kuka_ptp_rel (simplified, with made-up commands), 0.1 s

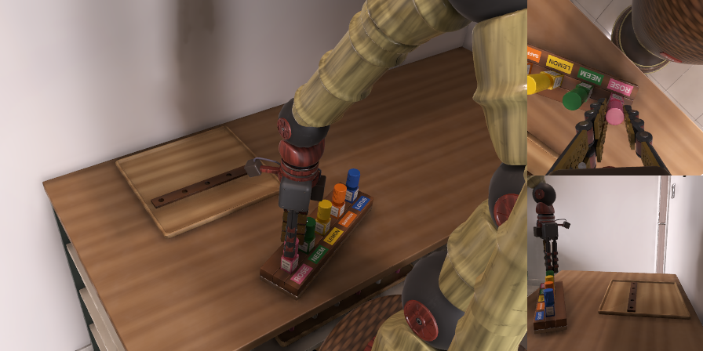R joints 17 -13 37 123 0 32 134, 352 -100 112, 0 0 -100, -47 88 0, 25. Torso joints 181. Base. Camera -36 504 878, 47 -61 -65, -77 -63 4

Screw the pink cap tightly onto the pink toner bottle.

GRIP(36.1)
